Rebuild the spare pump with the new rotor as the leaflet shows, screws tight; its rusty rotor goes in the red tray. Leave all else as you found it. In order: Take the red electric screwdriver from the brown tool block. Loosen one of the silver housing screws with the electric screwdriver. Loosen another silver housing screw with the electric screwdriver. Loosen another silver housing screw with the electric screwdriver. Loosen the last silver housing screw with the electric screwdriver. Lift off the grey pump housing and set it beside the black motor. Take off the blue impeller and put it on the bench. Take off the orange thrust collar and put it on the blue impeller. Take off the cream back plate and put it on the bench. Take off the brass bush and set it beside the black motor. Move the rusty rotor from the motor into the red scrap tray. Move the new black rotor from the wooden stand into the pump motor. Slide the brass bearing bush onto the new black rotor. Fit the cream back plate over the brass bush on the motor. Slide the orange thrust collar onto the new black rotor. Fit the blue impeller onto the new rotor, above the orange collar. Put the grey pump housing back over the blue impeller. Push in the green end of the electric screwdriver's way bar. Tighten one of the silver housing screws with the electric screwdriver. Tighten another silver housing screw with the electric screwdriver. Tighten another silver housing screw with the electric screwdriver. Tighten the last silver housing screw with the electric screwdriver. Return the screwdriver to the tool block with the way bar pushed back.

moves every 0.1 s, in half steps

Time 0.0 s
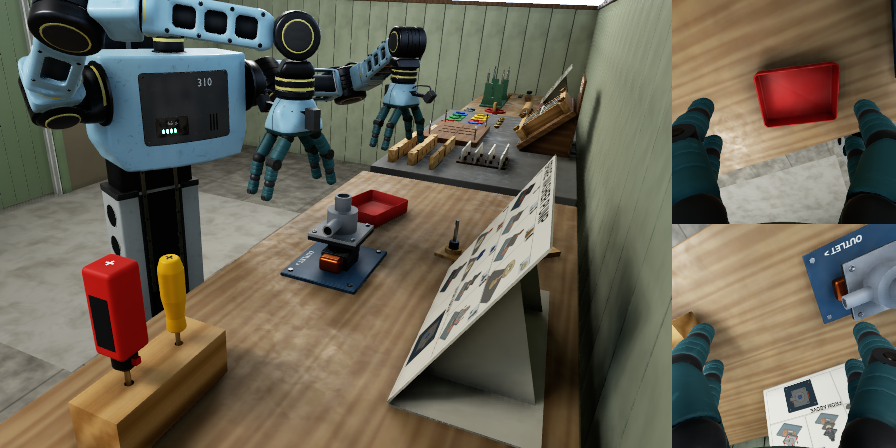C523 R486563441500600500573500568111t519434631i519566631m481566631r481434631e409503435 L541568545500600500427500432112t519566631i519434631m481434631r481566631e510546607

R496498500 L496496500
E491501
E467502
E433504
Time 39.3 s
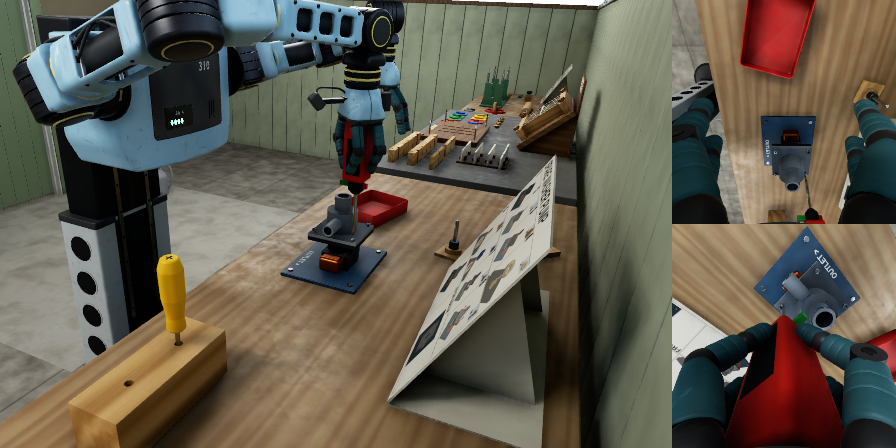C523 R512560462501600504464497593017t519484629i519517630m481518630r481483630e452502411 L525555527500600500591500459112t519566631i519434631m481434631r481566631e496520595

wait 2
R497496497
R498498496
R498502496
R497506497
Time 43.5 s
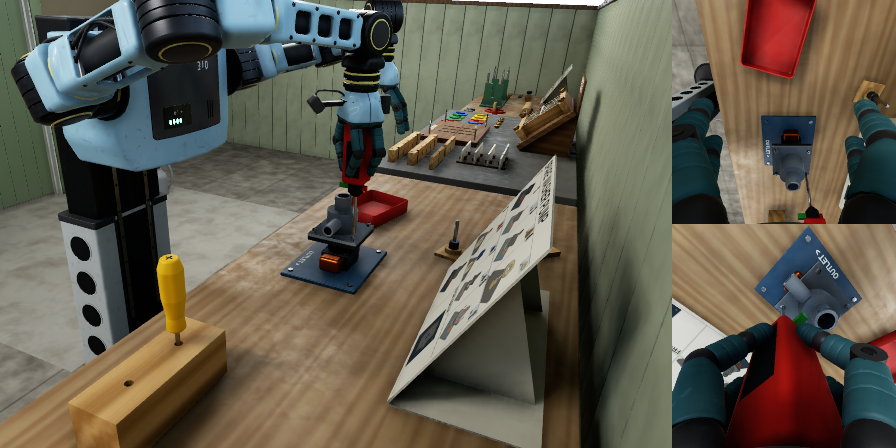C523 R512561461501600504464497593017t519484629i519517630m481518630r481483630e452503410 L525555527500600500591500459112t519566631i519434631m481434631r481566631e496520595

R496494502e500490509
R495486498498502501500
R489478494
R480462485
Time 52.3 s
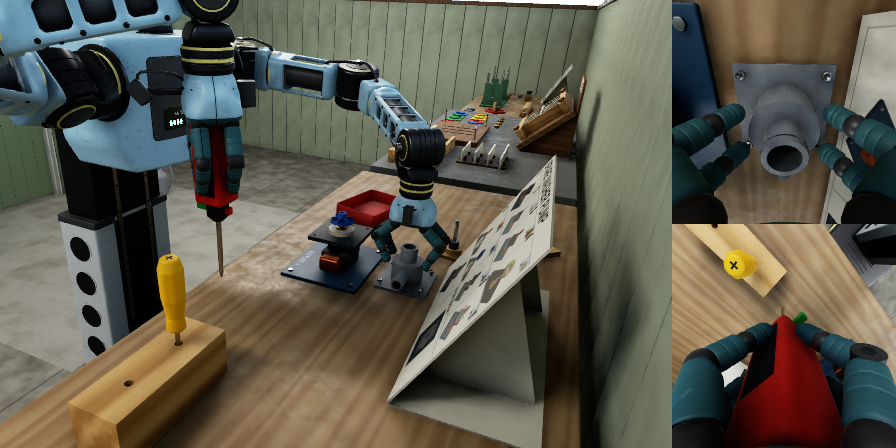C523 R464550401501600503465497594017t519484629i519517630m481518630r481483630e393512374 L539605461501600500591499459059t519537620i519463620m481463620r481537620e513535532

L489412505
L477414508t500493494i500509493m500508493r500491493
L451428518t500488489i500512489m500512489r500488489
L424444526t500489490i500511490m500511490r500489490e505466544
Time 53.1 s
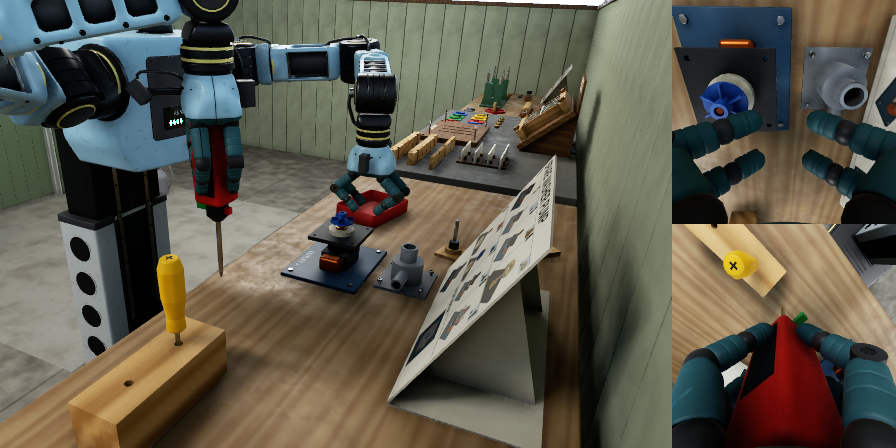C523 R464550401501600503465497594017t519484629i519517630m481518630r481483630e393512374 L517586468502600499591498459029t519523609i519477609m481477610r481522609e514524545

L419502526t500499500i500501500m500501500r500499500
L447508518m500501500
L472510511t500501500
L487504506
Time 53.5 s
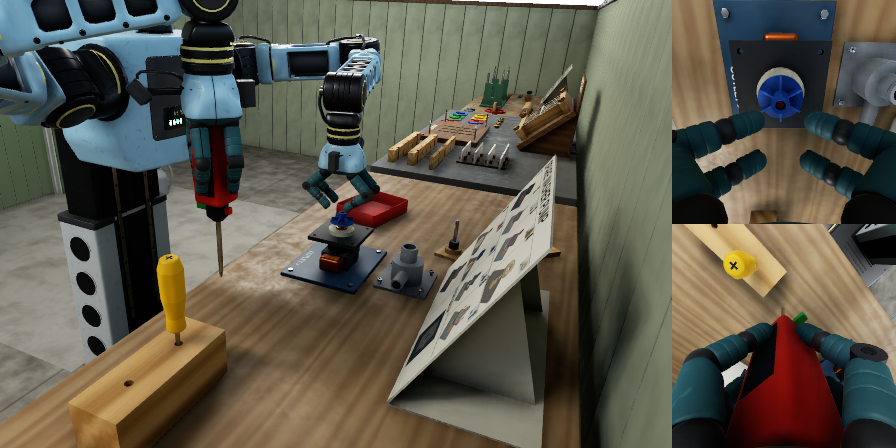C523 R464550401501600503465497594017t519484629i519517630m481518630r481483630e393512374 L506587471501600500591499459027t519522609i519479609m481478609r481521609e514524547

hold
hold
hold
L499514503498502501500
L499528503499504503500
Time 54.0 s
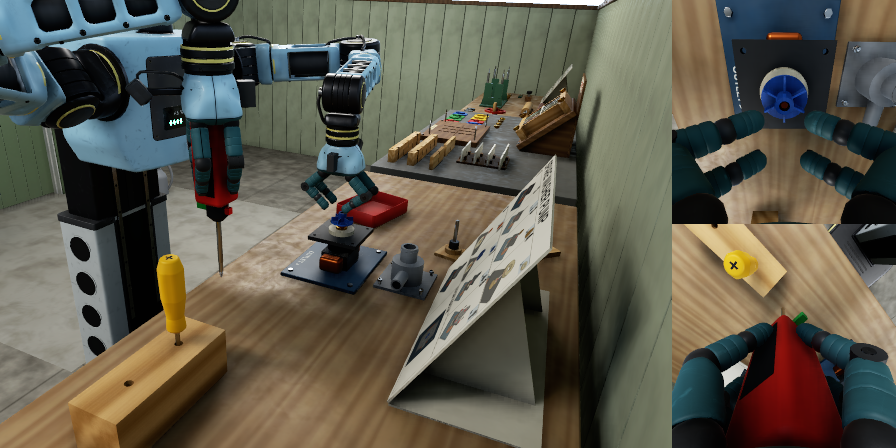C523 R464550401501600503465498594017t519484629i519517630m481518630r481483630e393512374 L505588471500600500591500459027t519522609i519479609m481478609r481521609e514524547

L499536503
L499532503t500495500i500505500m500505500r500495500
L499522503
L497512503t500495500i500505500m500505500r500495500
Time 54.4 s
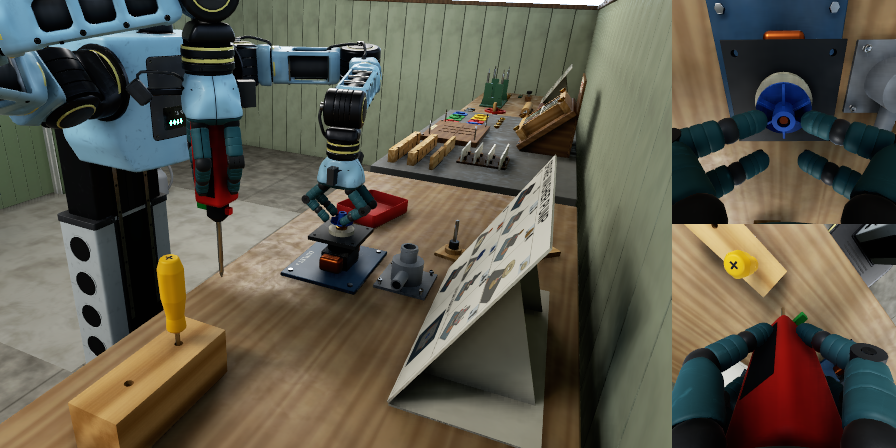C523 R464550401501600503465498594017t519484629i519517630m481518630r481483630e393512374 L505594471499600500590501457020t519518609i519482609m481482609r481518609e515527547

Lt500495500i500505500m500505500r500495500
Lt500495500i500505500m500505500r500495500
Lt500495500i500505500m500505500r500495500
Lt500501500i500500499m500505500r500495500
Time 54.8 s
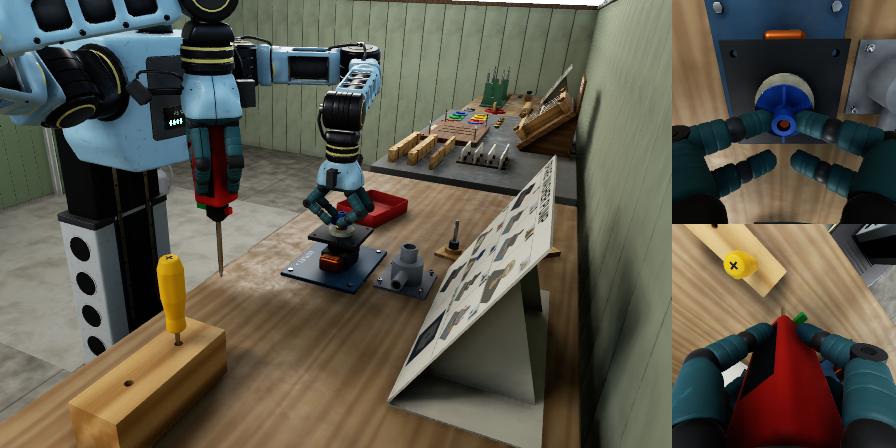C523 R464550401501600503465498594017t519484629i519517630m481518630r481483630e393512374 L505595471499600500591501457012t519514610i519485610m481487609r481512609e515527547

Li500500499m500505500r500495500
Lm500505500r500495500
Lm500505500r500495500
Lt500499499i500501499m500500499r500499499
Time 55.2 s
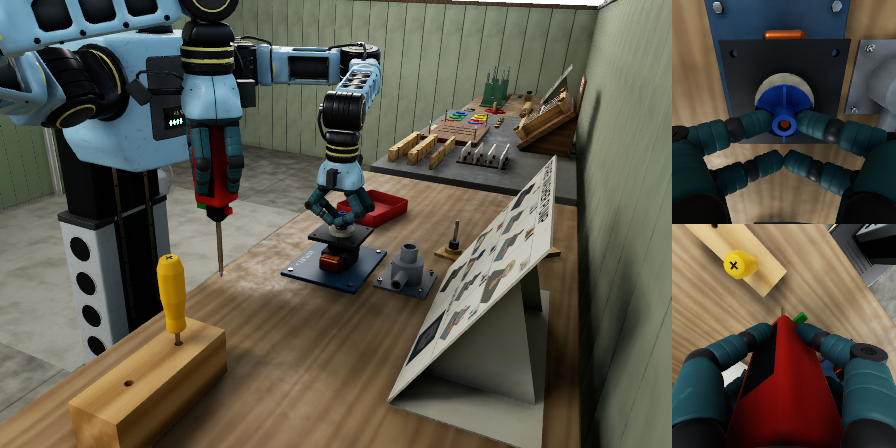C523 R464550401501600503465498594017t519484629i519517630m481518630r481483630e393512374 L505595471499600500591501457015t519515609i519485609m481493609r481507610e515527547

Lt500497498i500505497m500502497r500497497
L499494503t500495497i500508495m500505495r500495495
L499478503t500494496i500509494m500507494r500493494
L499460503
L498444501i500508495m500506496
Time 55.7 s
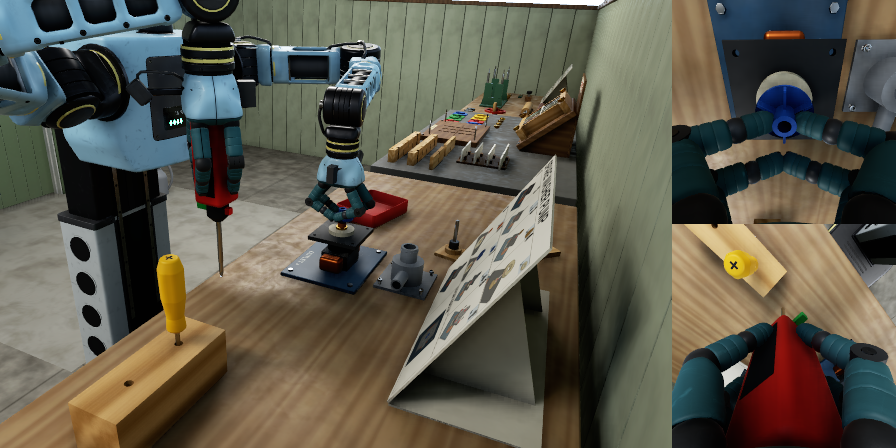C523 R464550401501600503465497594017t519484629i519517630m481518630r481483630e393512374 L505592471499600500591500458011t519514608i519487608m481494607r481505607e515526547

L496444495
L487470475
L477506454t500495498
L466538430
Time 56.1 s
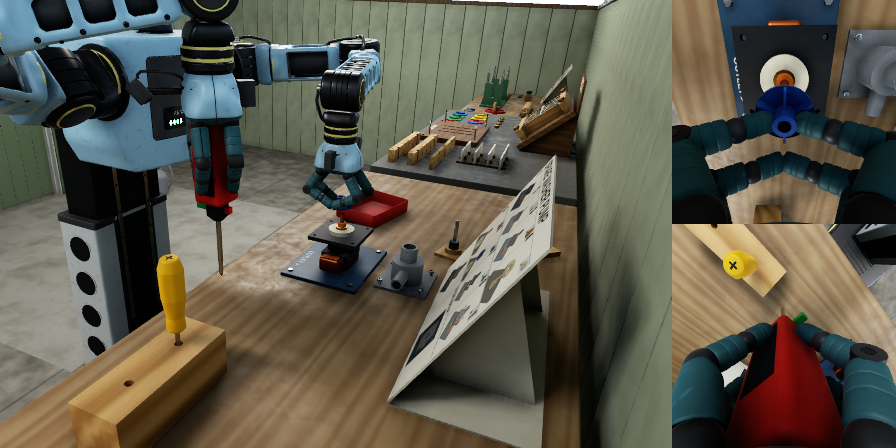C523 R464550401501600503465498594017t519484629i519517630m481518630r481483630e393512374 L503586467499600500590501457011t519514608i519487608m481494607r481505607e514524543

L458558414e485522406
L454568404499500498500e477532392
L452572403e468536391
L452570405
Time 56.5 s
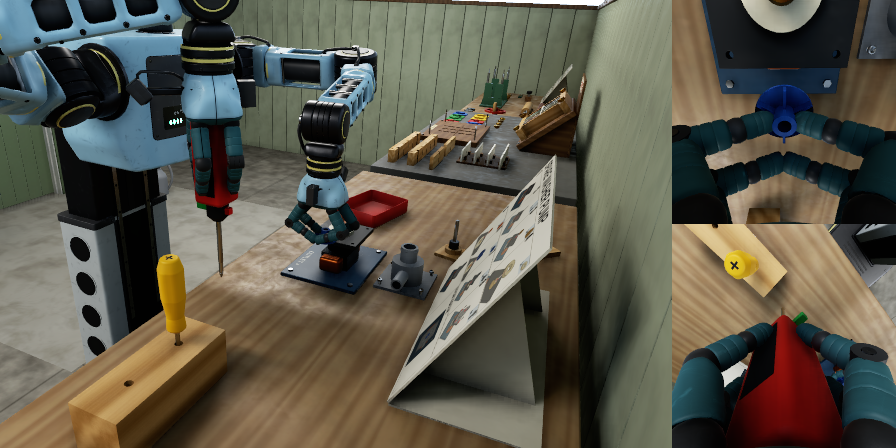C523 R464550401501600503465498594017t519484629i519517630m481518630r481483630e393512374 L496598451499600501590501457011t519514608i519487608m481494607r481505607e511529524

L456566413
L464556426497498499500
L472548443
L478544462
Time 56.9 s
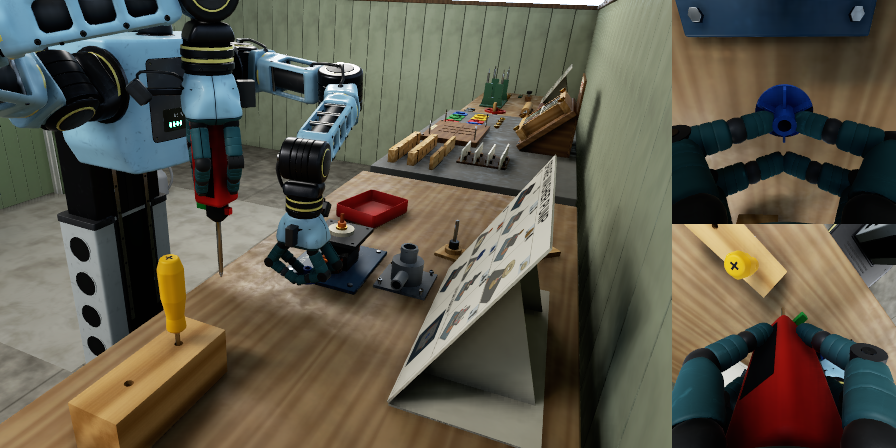C523 R464550401501600503465498594017t519484629i519517630m481518630r481483630e394513374 L489609436499600501591501458011t519514608i519487608m481494607r481505607e503536510

L485546476
L492544488
L496540495
L498526501
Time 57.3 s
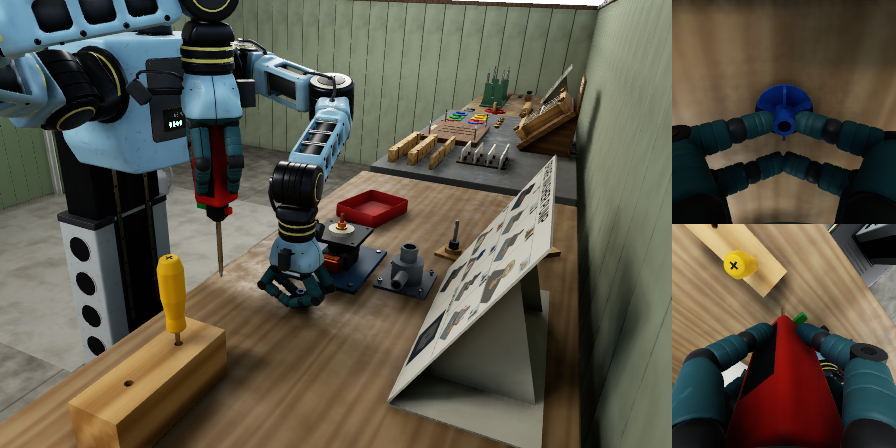C523 R464550401501600503465498594017t519484629i519517630m481518630r481483630e394513374 L488617433499600501591501458011t519514608i519487608m481494607r481505607e499541506

hold
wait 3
L499498503t500497498i500504498m500503498r500497498
Lt500501500i500500501m500499500r500499500
L499496503t500502500i500498500m500498500r500502500
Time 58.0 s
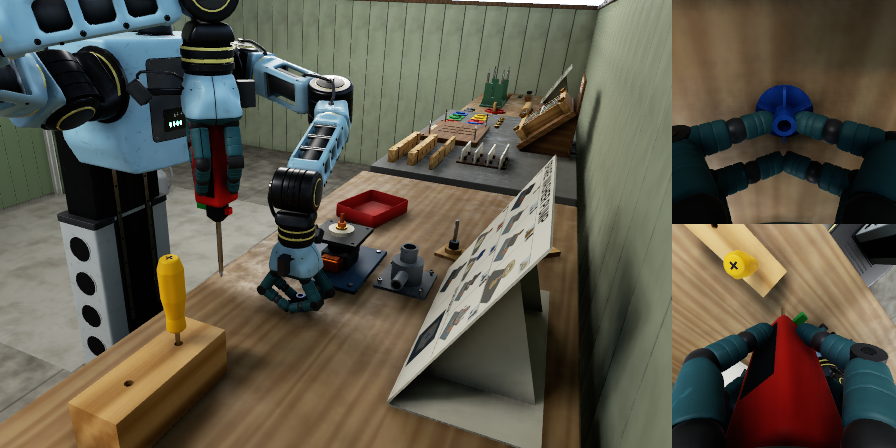C523 R464550401501600503465498594017t519484629i519517630m481518630r481483630e394513374 L487619433500600500591500458012t519514608i519486608m481493607r481506608e499542505

L499492503t500504500i500496500m500496500r500504500
L499476503t500508500i500492500m500489500r500513500
L502456508t500502500i500497500m500494500r500507500
L509442524t500504500i500496500m500490501r500511501
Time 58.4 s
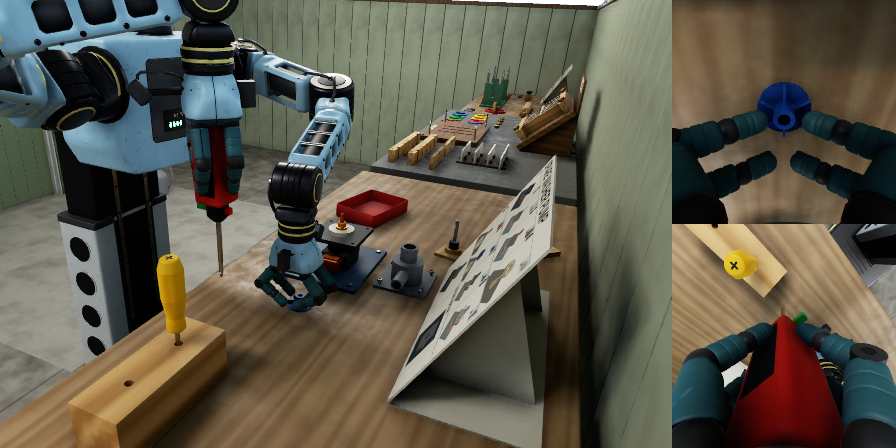C523 R464550401501600503465497594017t519484629i519517630m481518630r481483630e394513374 L487615433500600500591500458024t519520608i519480609m481485608r481514608e500540506

L519440546t500501500
L529438568
L538438584t500500501m500497501
L543438595
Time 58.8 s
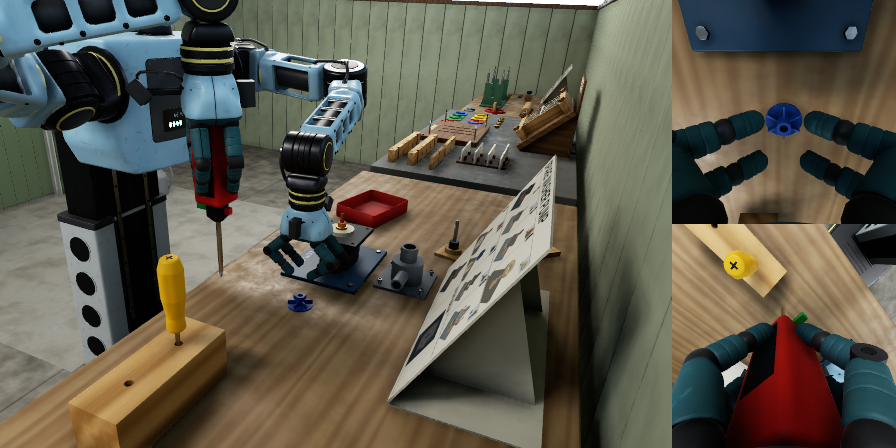C523 R464550401501600503465497594017t519484629i519517630m481518630r481483630e393513374 L492605442500600499591500458027t519521609i519479609m481479608r481521609e507533517

L542438597
L542436597
L541438595502500499500
L538442588
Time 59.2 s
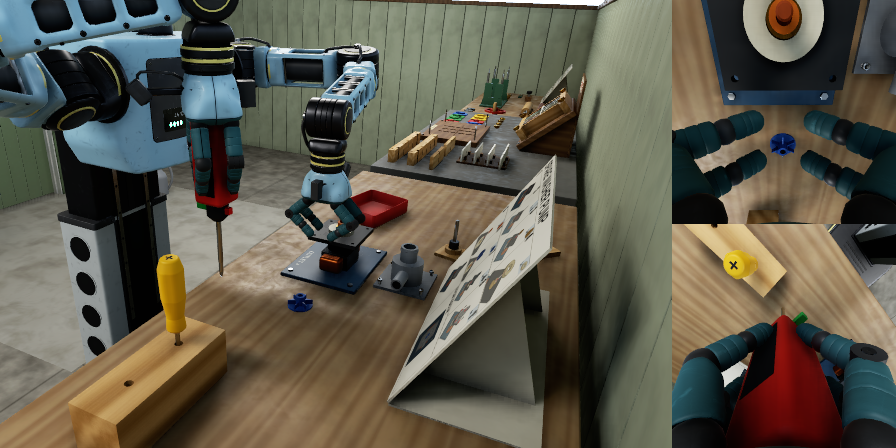C523 R464550401501600503465497594017t519484629i519517630m481518630r481483630e393513374 L500594459500600499591499458027t519521609i519478609m481478609r481521609e513527534

L531452578
L523470560
L516488539
L509498520
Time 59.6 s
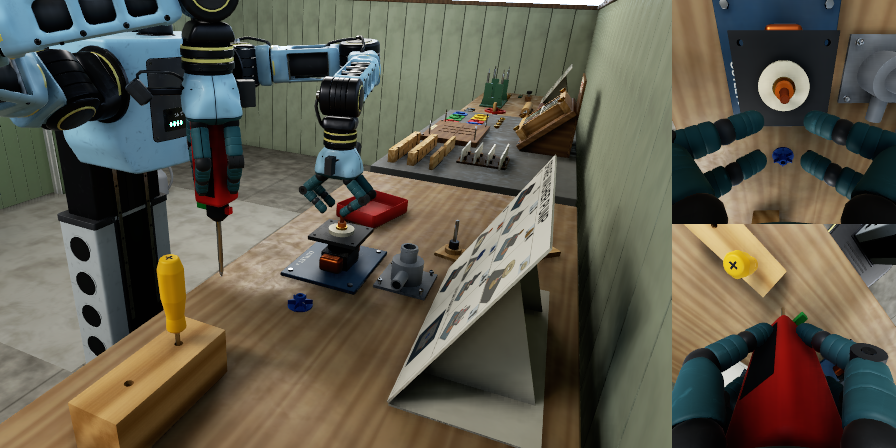C523 R464550401501600503465497594017t519484629i519517630m481518630r481483630e393513374 L505588470501600499591499458027t519521609i519478609m481478609r481521609e514524546

hold
L500498504
hold
hold
L497510503
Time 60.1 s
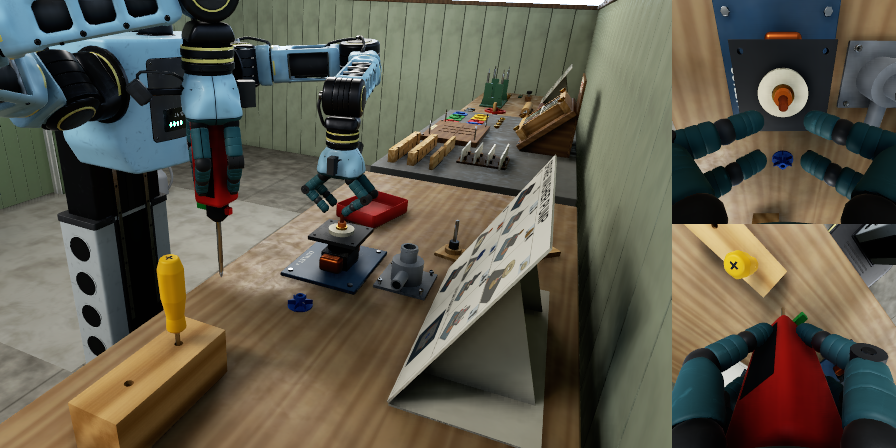C523 R464550401501600503465497594017t519484629i519517630m481518630r481483630e393513374 L505589471500600500591500458027t519521609i519478609m481478609r481521609e514524547

L497524503
L499536503
L499538503
L499534503
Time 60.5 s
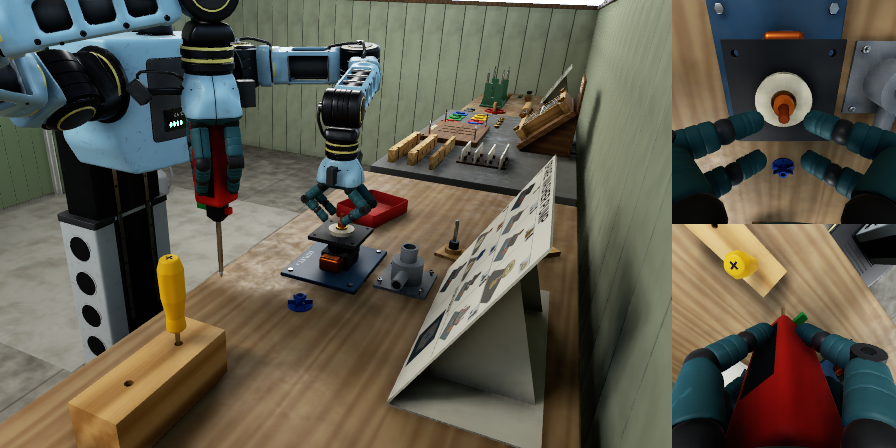C523 R464550401501600503465498594017t519484629i519517630m481518630r481483630e393513374 L505594471500600500591500458027t519521609i519478609m481478609r481521609e515527546

L499528503500500500500t500495499i500505500m500505500r500495500
L497518503
L499510503t500495500m500505500r500495500
Lt500495500i500505500m500505500r500495500
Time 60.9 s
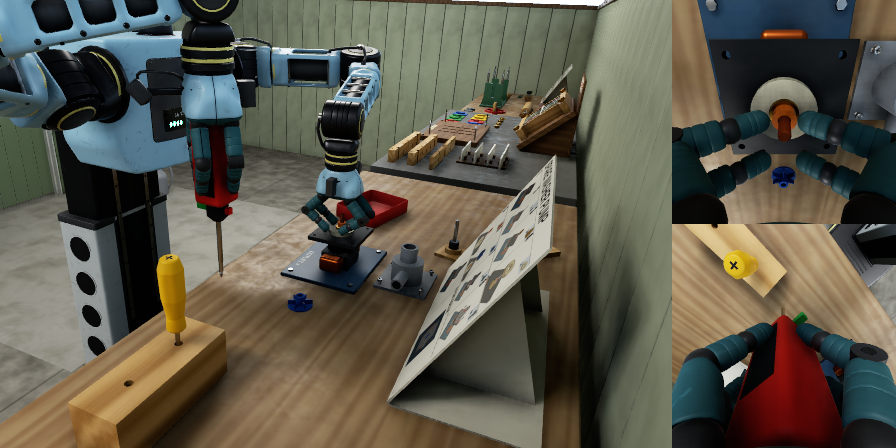C523 R464550401501600503465498594017t519484629i519517630m481518630r481483630e393513374 L505599471500600500591500458018t519516609i519483609m481483609r481517609e515529546

Lt500495500m500505500r500495500
Lt500499500i500500501m500505500r500495500
Lt500501500i500499500m500505500r500495500
Lm500505500r500495500
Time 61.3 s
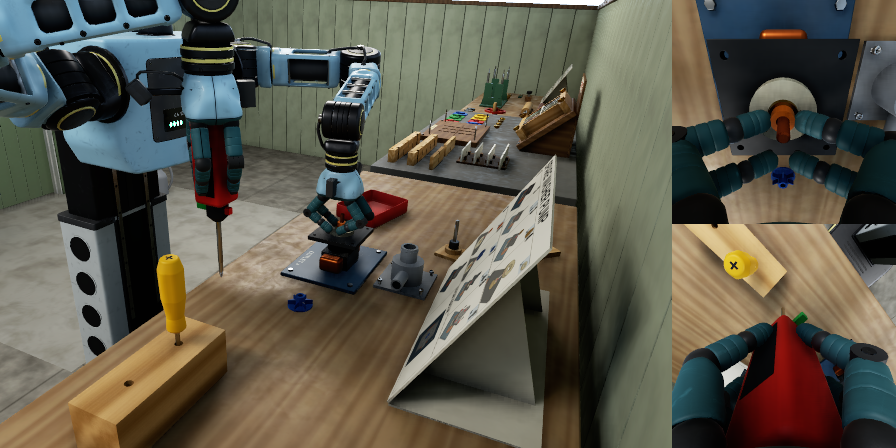C523 R464550401501600503465497594017t519484629i519517630m481518630r481483630e393513374 L505599471500600500591500458015t519515609i519483610m481488609r481511609e515529546

Lm500505500r500495500
Lm500505500r500495500
Lt500499500i500501500m500500499r500500499
Lt500497498i500504498m500502498r500499498
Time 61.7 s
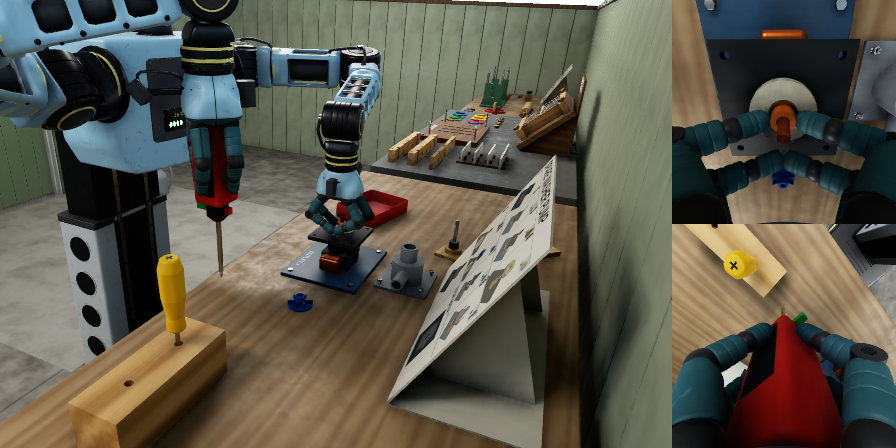C523 R464550401501600503465497594017t519484629i519517630m481518630r481483630e393513374 L505599471500600500591500458016t519515609i519483609m481493609r481507609e515529546

L499494503t500496497i500506496m500504496r500497496
L499478503t500496497i500507496m500505496r500495496
L497460503r500496497
L497446503r500496498
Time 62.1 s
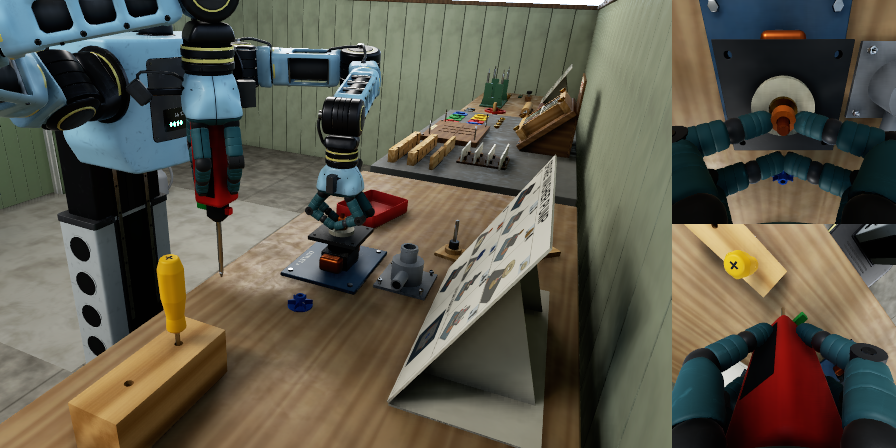C523 R464550401501600503465497594017t519484629i519517630m481518630r481483630e393513374 L505596471500600500591500458012t519513608i519485608m481494607r481506607e515528546

L496442502
L493450490t500497499i500505498m500503498
L487468475i500504498r500497499
L476502452t500498499i500503498m500502499r500498499e496500443
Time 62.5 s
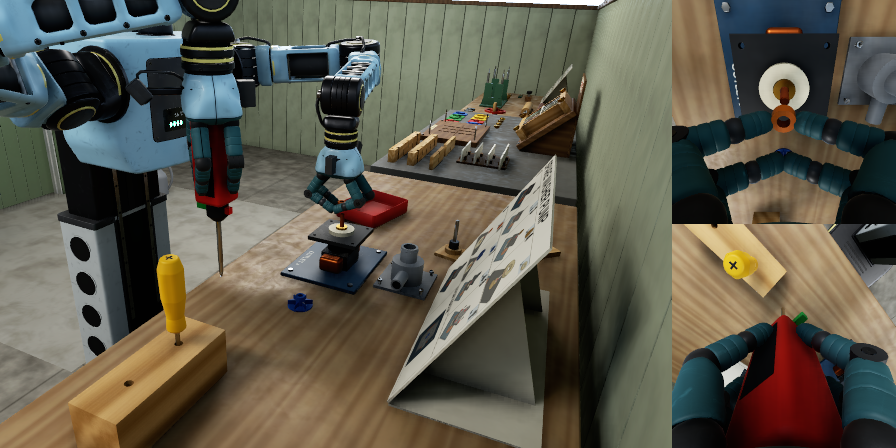C523 R464550401501600503465498594017t519484629i519517630m481518630r481483630e393513374 L504588469500600500591500458012t519513608i519485608m481494607r481506607e514524545

L468532429t500499500i500502499m500501500r500499500e491514418
L457554412e484522402
L454562404t500498499i500503498m500502499r500498499
L452564401t500497498i500504498m500503498
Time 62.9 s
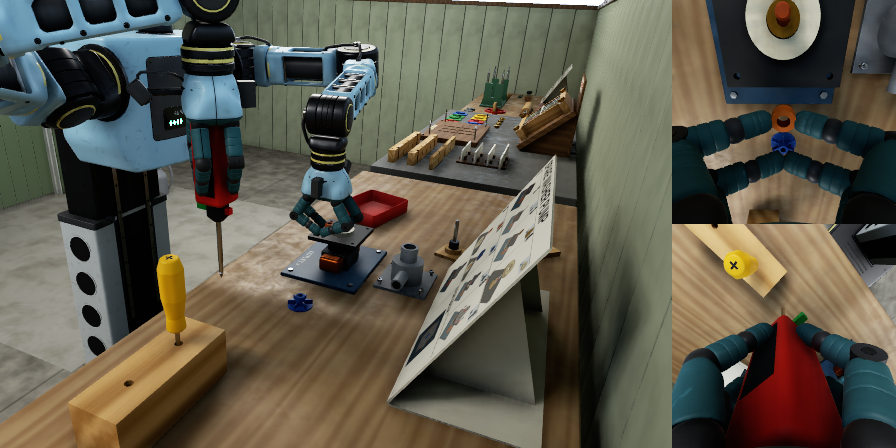C523 R464550401501600503465498594017t519484629i519517630m481518630r481483630e393513374 L498596455500600501591501458013t519514609i519485609m481493608r481506608e512527528

L452564403r500497498
L456560413t500497498i500505497m500504497r500496497
L461552425t500496498i500506497
L472544443498500496500
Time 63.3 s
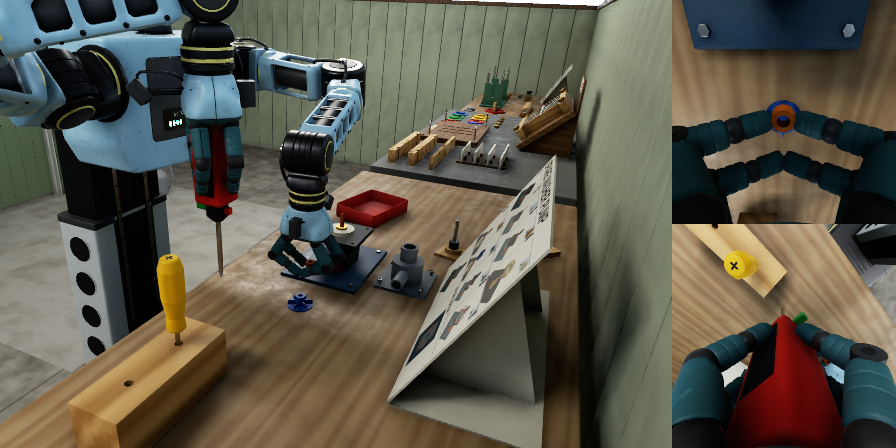C523 R464550401501600503465498594017t519484629i519517630m481518630r481483630e393512374 L490607438500600502591501458012t519513608i519485609m481494608r481506608e504534511

L479542459i500506496m500505497r500496497
L487540477
L494538492497500499500
L498524501
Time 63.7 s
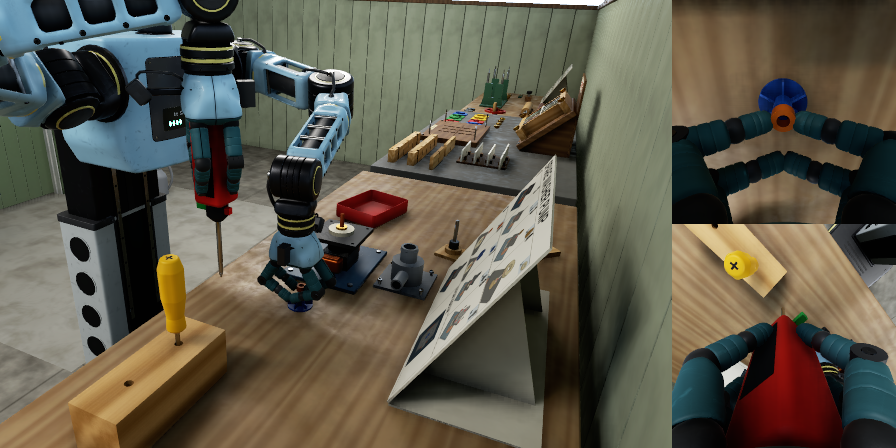C523 R464550401501600503465498594017t519484629i519517630m481518630r481483630e393512374 L488614432501600502591500458011t519513608i519485608m481494608r481506607e499539505

L499510503i500505498m500503498r500496498
Lt500498500i500503499m500501499r500498500
Lt500499500r500499500
hold
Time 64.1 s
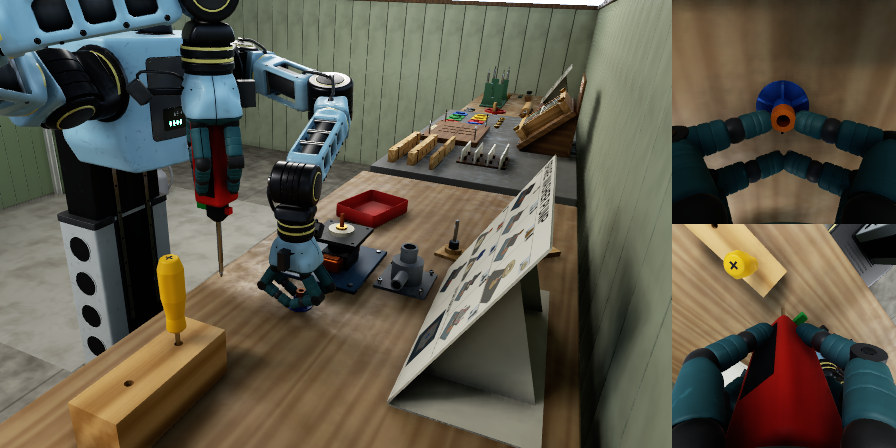C523 R464550401501600503465498594017t519484629i519517630m481518630r481483630e393512374 L488616432501600501591500458012t519513609i519485609m481493608r481506608e499540505

Li500502499m500501499
Lt500499500i500501500m500501500r500499500
L499496503t500501500i500499500m500499500r500501500
Lt500503500i500497500m500497500r500503500
L499492503t500505500i500495500m500495500r500505500
L500474504t500509500i500491500m500488500r500513500
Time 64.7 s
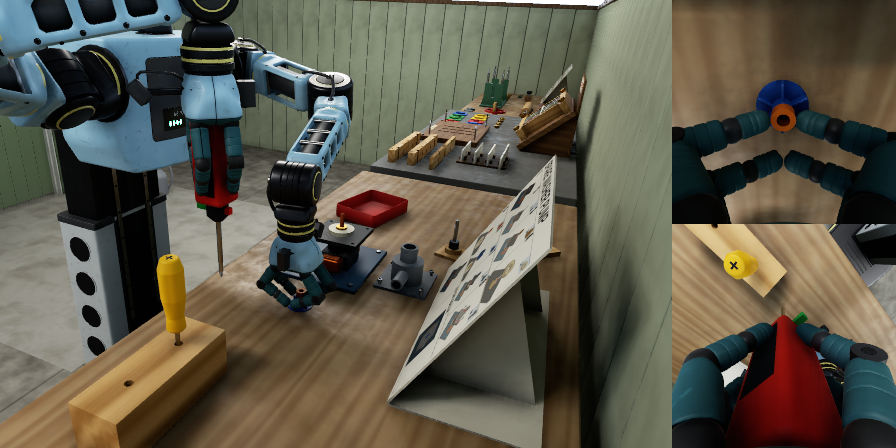C523 R464550401501600503465497594017t519484629i519517630m481518630r481483630e393513374 L488616432501600501591500458018t519517609i519482609m481491609r481509609e499540505

L503456512t500504500i500495500m500490500r500510500
L511444534t500510504i500488507m500484504r500516504
L524442557t500510506m500485507r500515507
L535440581t500509505i500493505m500488506r500512506
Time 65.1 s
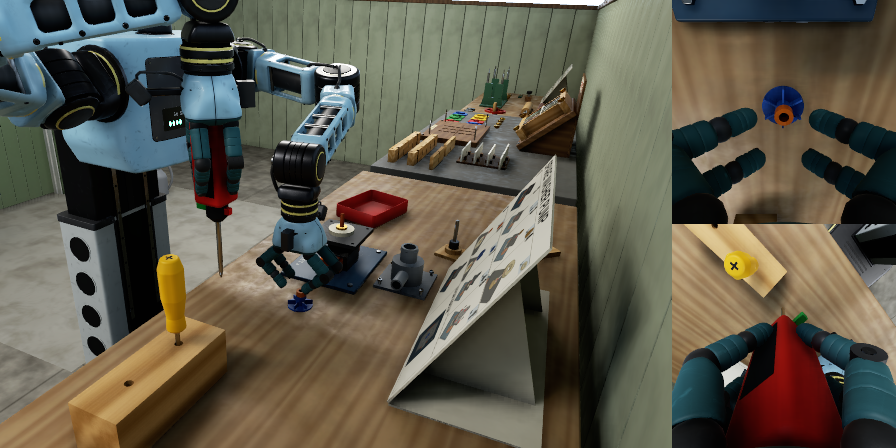C523 R464550401501600503465497594017t519484629i519517630m481518630r481483630e393512374 L490607437501600501591499458040t519528613i519471614m481475612r481525612e503535510

L541442595
L544442601499498503500
L545442603
L545440603501500502500
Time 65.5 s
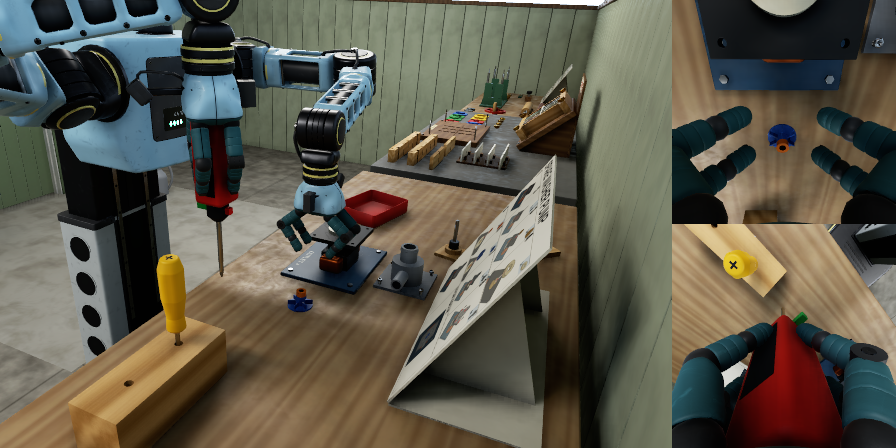C523 R464550401501600503465497594017t519484629i519517630m481518630r481483630e393513374 L497598453501600499591499459047t519532615i519469616m481468616r481531616e512529528

L543442604
L540446596
L535454587
L527470565
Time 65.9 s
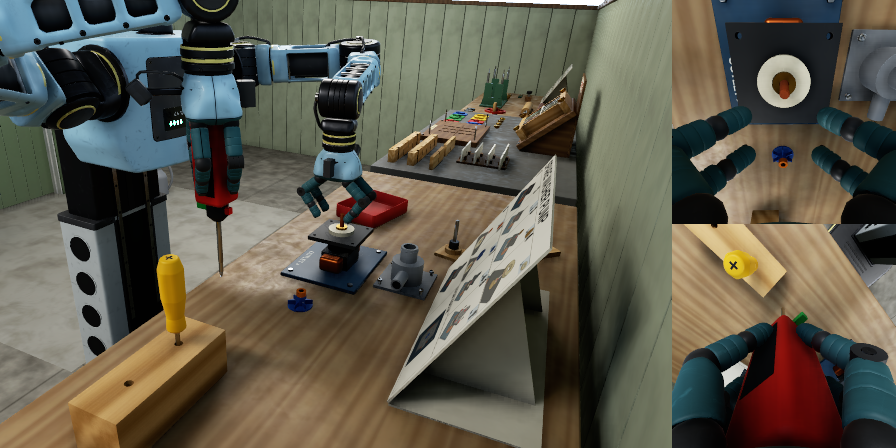C523 R464550401501600503465497594017t519484629i519517630m481518630r481483630e393513374 L505588470501600499591499458047t519532615i519469616m481468616r481531616e514524546

L518488544
L509498524
hold
hold
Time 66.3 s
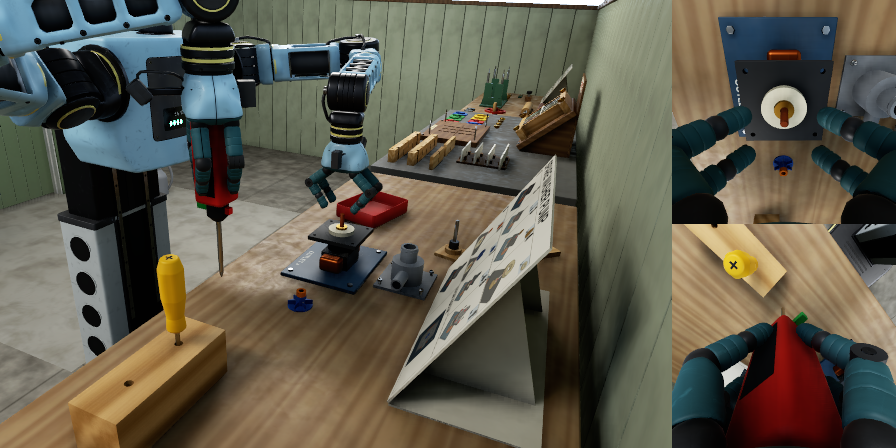C523 R464550401501600503465497594017t519484629i519517630m481518630r481483630e393513374 L507587476500600500591500458047t519532615i519469616m481468616r481531616e514524552

hold
L499514503
L499532503
L499546503
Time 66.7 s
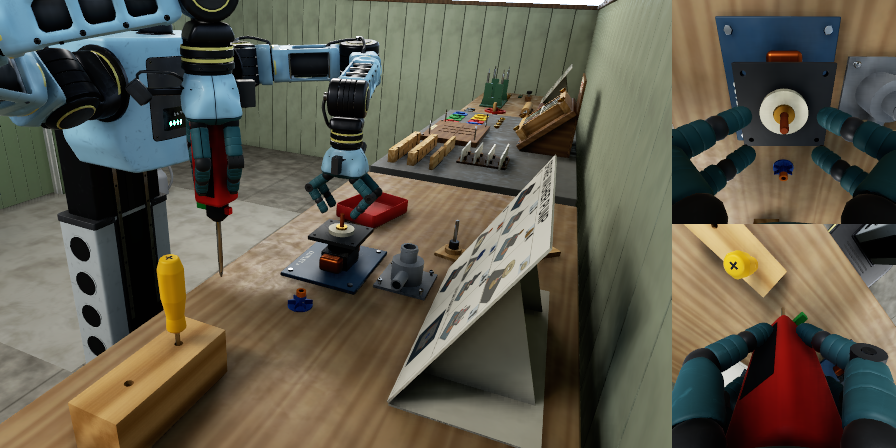C523 R464550401501600503465498594017t519484629i519517630m481518630r481483630e393513374 L507591476500600500591500458047t519532615i519469616m481468616r481531616e514525551

L499548503
L498544501
L498536501t500495495i500505495m500505495r500495495
L499524503t500490494i500509494m500510494r500491494
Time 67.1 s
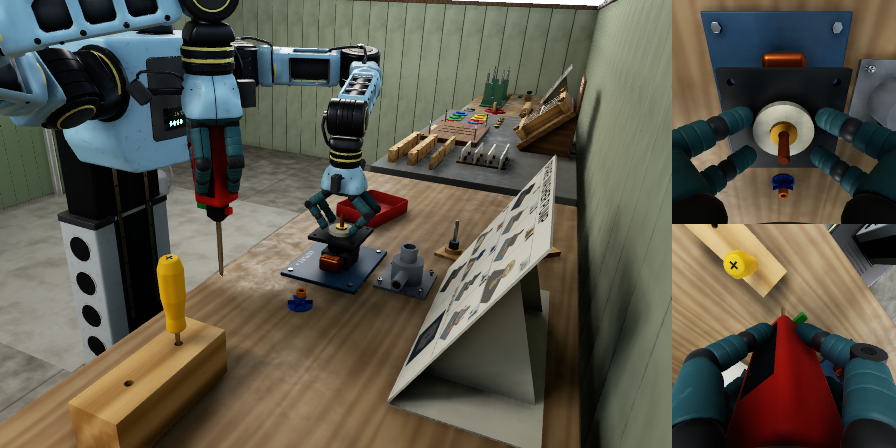C523 R464550401501600503465498594017t519484629i519517630m481518630r481483630e393513374 L507599475500600500591500458041t519529613i519471614m481471613r481529613e515529550

L499512503t500491495i500509494r500491494
Lt500491498i500508497m500508497r500492497
L497502503t500500498i500501498m500501498r500499498
Lt500500498i500502498m500502497r500498498
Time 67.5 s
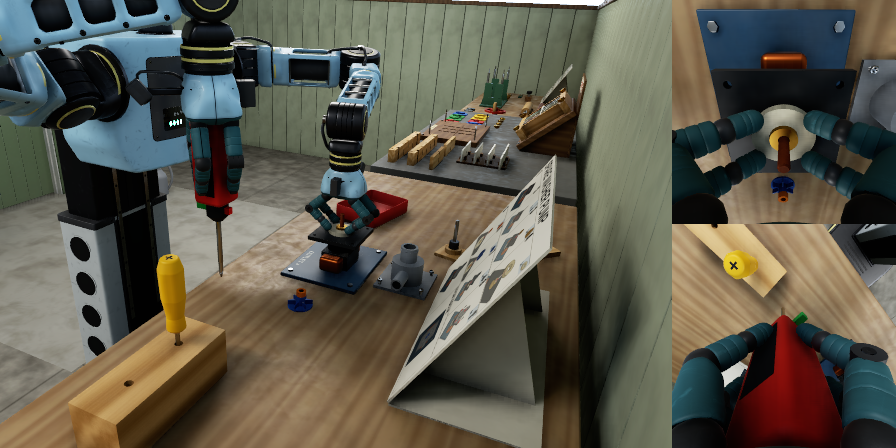C523 R464550401501600503465498594017t519484629i519517630m481518630r481483630e393513374 L507600475500600500591500458027t519522609i519478609m481478609r481522609e515529550

L499504503t500500498i500502498m500502498r500498498
Lt500496499i500504498m500505498r500495498
Li500505498r500494498
Lt500495499m500506498
Li500507497m500507497r500493497
Lt500495498
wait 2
L499482503
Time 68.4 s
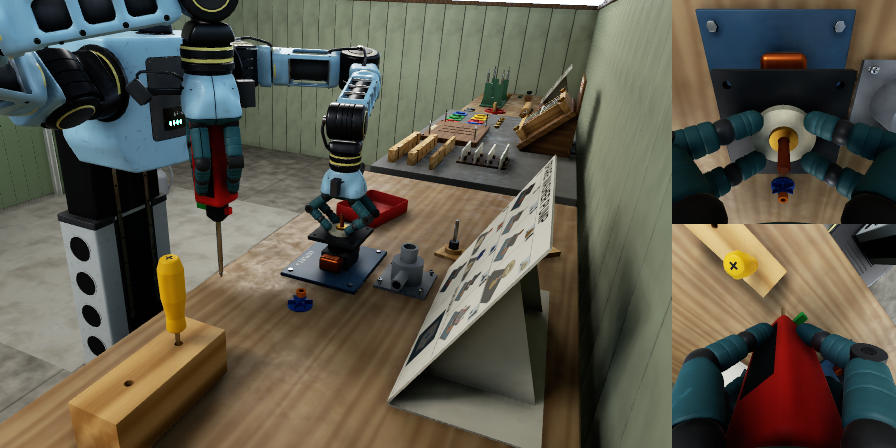C523 R464550401501600503465498594017t519484629i519517630m481518630r481483630e393513374 L507600475500600500591500458027t519521608i519478608m481478608r481522608e515530550

L499462503e500480504
L499444503e499468507
L497438503
L498438505
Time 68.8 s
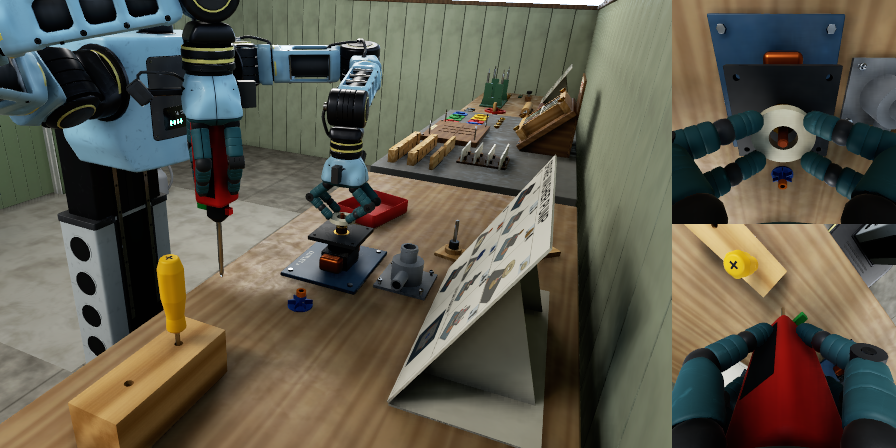C523 R464550401501600503465497594017t519484629i519517630m481518630r481483630e393513374 L507593475500600500591500459027t519521609i519478609m481478609r481521608e515525551

L501442511
L511468530
L523502555501500502500
L536532578
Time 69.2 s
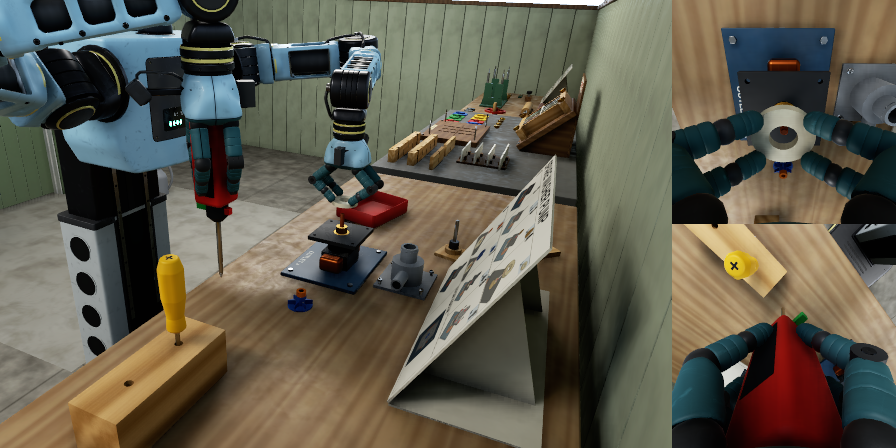C523 R464550401501600503465497594017t519484629i519517630m481518630r481483630e393513374 L509587480500600500591500458027t519521609i519478609m481478609r481521608e514523556

L541552595
L546560605
L544562605502500499500
L538562593
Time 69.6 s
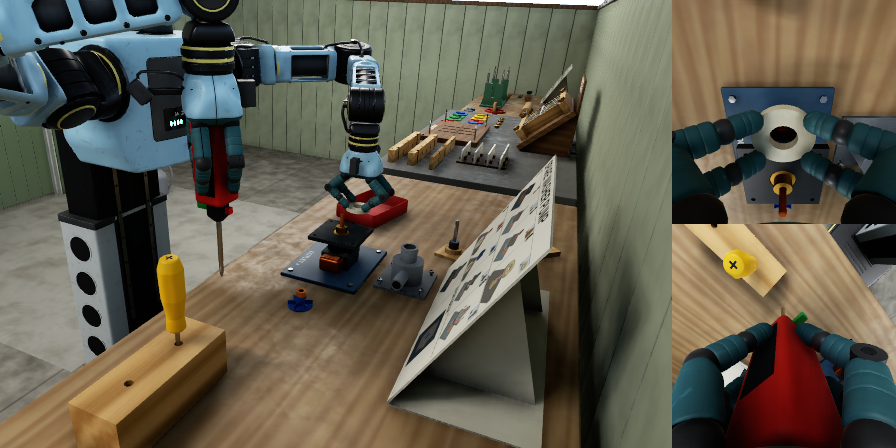C523 R464550401501600503465497594017t519484629i519517630m481518630r481483630e393513374 L517597497499600500591500458027t519521609i519478609m481478609r481521608e510528572

L532562575
L521568550
L511572528502500499500e497522503
L503566512e504518489
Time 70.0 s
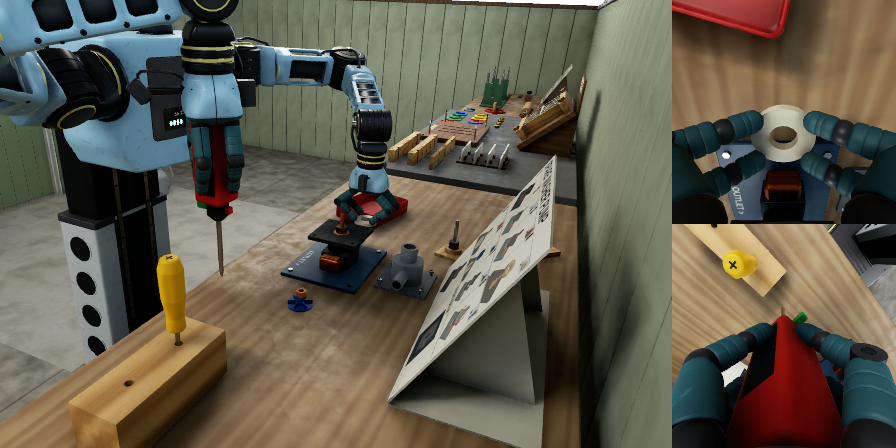C523 R464550401501600503465498594017t519484629i519517630m481518630r481483630e393513374 L522609507499600501591501458027t519521609i519478609m481478609r481521608e507533579

L500552504
L498538501
L498526501
L496516502
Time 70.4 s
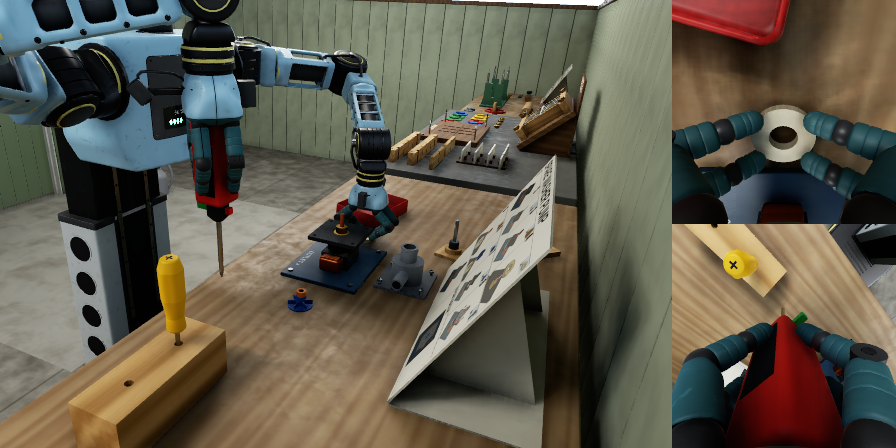C523 R464550401501600503465498594017t519484629i519517630m481518630r481483630e393512374 L522618507499600501591501458027t519521609i519478609m481478609r481521608e508535577

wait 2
L499498503t500496498i500506497m500506497r500495498
Lt500499499i500502499m500502499r500498499
L499496503t500501500i500499500m500499500r500501500
L499492503t500503500i500497500m500497500r500503500
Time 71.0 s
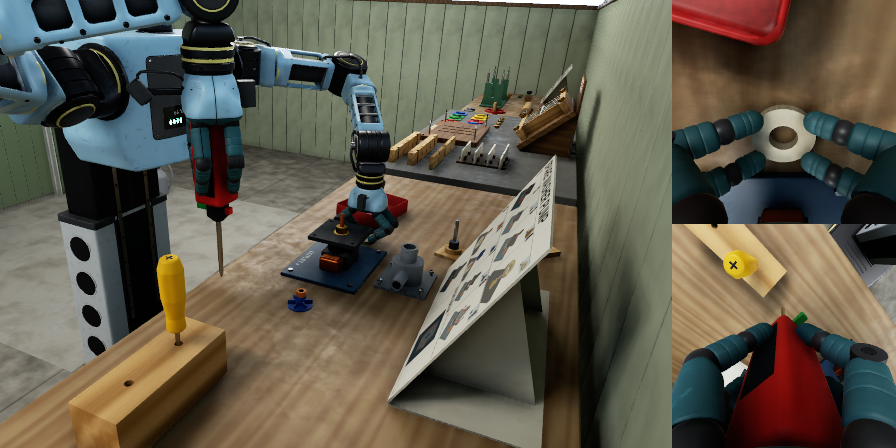C523 R464550401501600503465498594017t519484629i519517630m481518630r481483630e393512374 L522619507500600501591501458027t519521608i519478609m481478609r481522608e508535577

L498474501t500504501i500496501m500496501r500504501
L497452499m500497501
L494432492t500502501r500502501
L488424483t500499500i500501500m500501500r500499500
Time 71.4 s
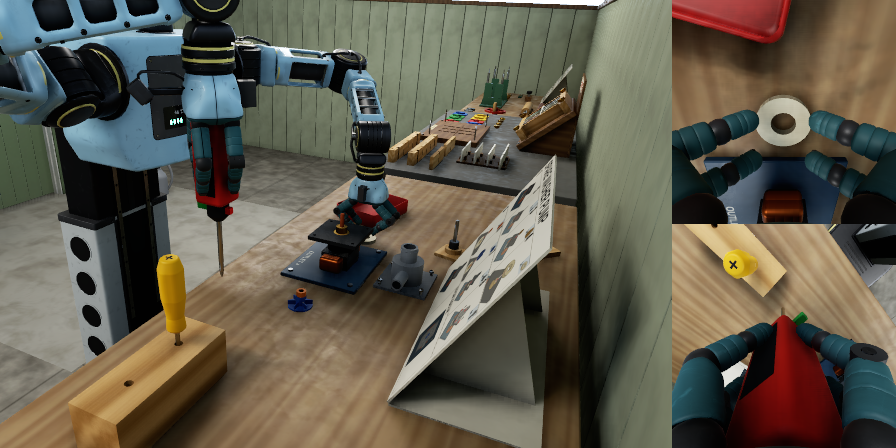C523 R464550401501600503465498594017t519484629i519517630m481518630r481483630e393512374 L522612507500600501591500458034t519525609i519475610m481475609r481525609e508533578

L483424468
L475430450
L465438428e525474438
L457444410e528474421
